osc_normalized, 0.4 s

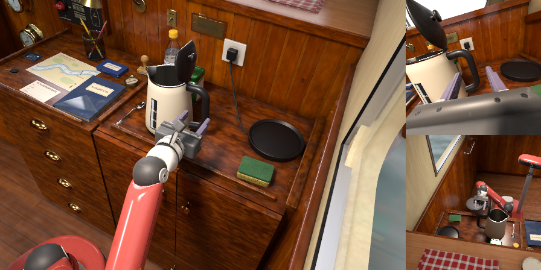R 473 -256 1004, 100 2 -5, 2 -100 0, 56. Camera -79 -517 1544, 66 28 -70, 46 -89 8

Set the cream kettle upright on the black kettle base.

[0.269, 0.030, -0.005, 0.002, -0.003, 0.015, -0.02]
